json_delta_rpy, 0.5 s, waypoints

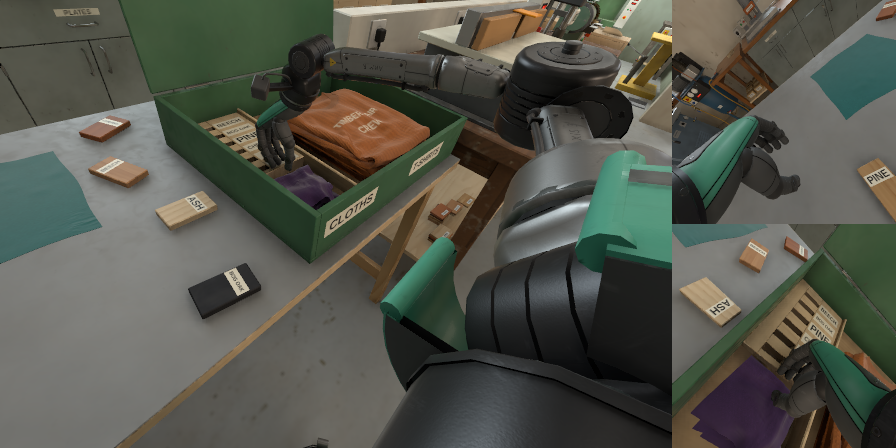R 534 -434 868, -27 -2 -96, 96 7 -27, 24, tips 15 27 124, 21 66 125, 4 67 125, -12 67 122, -28 68 110. L 569 295 998, 0 1 -100, -100 0 0, 50, tips 15 -14 125, 21 -79 126, 4 -79 125, -12 -80 122, -28 -81 109. Base. Head -50 38. Camera 138 -66 1240, 38 -60 -70, -75 -64 15

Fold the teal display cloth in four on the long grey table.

{"right": {"position": {"x": -22.7, "y": -2.2, "z": 130.5}, "rotation": {"roll": 1.0, "pitch": -14.9, "yaw": -3.9}, "thumb": {"thumb_x": 0.0, "thumb_y": -0.4, "thumb_z": -0.1}, "index": {"index_x": 0.0, "index_y": -0.2, "index_z": 0.0}, "middle": {"middle_x": 0.0, "middle_y": -0.3, "middle_z": 0.0}, "ring": {"ring_x": 0.0, "ring_y": 0.6, "ring_z": 0.0}, "little": {"little_x": 0.0, "little_y": 0.2, "little_z": 0.0}}, "left": {"position": {"x": -0.1, "y": 0.2, "z": -0.1}, "thumb": {"thumb_x": 0.2, "thumb_y": -0.5, "thumb_z": 0.0}, "index": {"index_x": 0.0, "index_y": -0.1, "index_z": 0.0}, "middle": {"middle_x": 0.0, "middle_y": -0.1, "middle_z": 0.0}, "ring": {"ring_x": 0.0, "ring_y": -0.2, "ring_z": 0.0}, "little": {"little_x": 0.1, "little_y": -0.2, "little_z": 0.0}}, "head": {"pan": 0.1, "tilt": 0.0}}
